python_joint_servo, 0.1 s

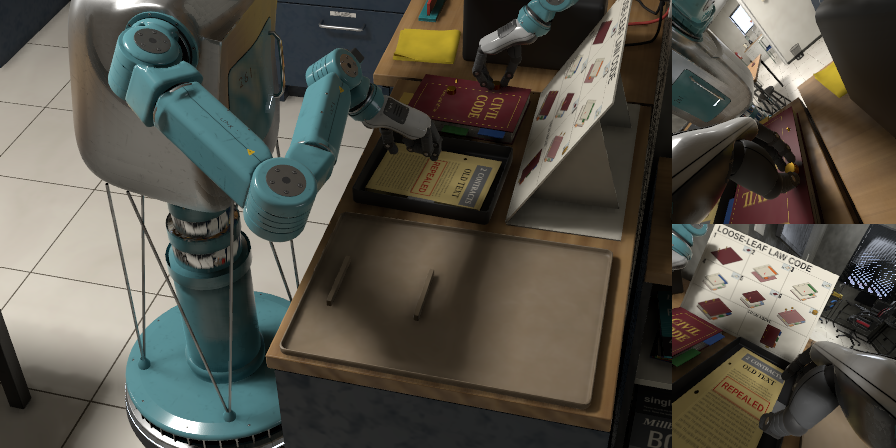R joints 76 31 -82 131 31 -89 104, 436 -21 103, 2 33 -94, 100 -6 0, 37, tips 15 11 124, 15 82 126, 6 43 74. L joints 88 31 -89 44 105 -111 -149, 517 324 48, 0 1 -100, 96 28 0, 12, tips 15 -34 124, 24 -61 125, 6 -60 125. Torso joints 255. Base. Camera 806 -1446 1143, -27 73 -63, 95 30 -5
right.servo_j([1.319, 0.536, -1.431, 2.281, 0.543, -1.548, 1.807])
right.gripper.move(0.037)
right.move_thumb(0.015, 0.011, 0.124)
right.move_index(0.015, 0.082, 0.126)
right.move_middle(0.006, 0.043, 0.074)
left.servo_j([1.536, 0.539, -1.556, 0.762, 1.830, -1.946, -2.598])
left.gripper.move(0.012)
left.move_thumb(0.015, -0.034, 0.124)
left.move_index(0.024, -0.061, 0.125)
left.move_middle(0.006, -0.060, 0.125)
torso.move(0.255)
base.move(0.000, 0.000, 0.000)

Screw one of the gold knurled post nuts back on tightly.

right.servo_j([1.319, 0.535, -1.431, 2.281, 0.543, -1.550, 1.808])
right.move_thumb(0.016, 0.011, 0.124)
right.move_index(0.015, 0.083, 0.126)
right.move_middle(0.006, 0.044, 0.074)
left.servo_j([1.505, 0.672, -1.498, 0.851, 1.999, -1.781, -2.188])
left.gripper.move(0.013)
left.move_thumb(0.016, -0.033, 0.124)
left.move_index(0.024, -0.063, 0.125)
left.move_middle(0.006, -0.060, 0.124)
